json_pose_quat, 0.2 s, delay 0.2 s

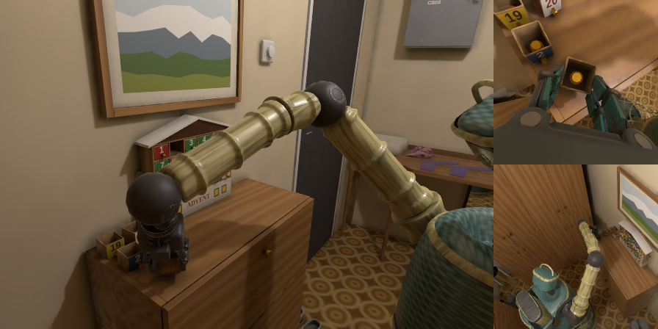R 705 154 55, 23 -45 -86, -89 -46 0, 51. Camera 368 634 468, 30 -90 -32, -94 -33 3
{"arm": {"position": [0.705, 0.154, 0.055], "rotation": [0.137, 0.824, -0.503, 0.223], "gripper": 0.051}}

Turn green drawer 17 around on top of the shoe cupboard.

{"arm": {"position": [0.705, 0.157, 0.050], "rotation": [0.158, 0.773, -0.577, 0.209], "gripper": 0.039}}
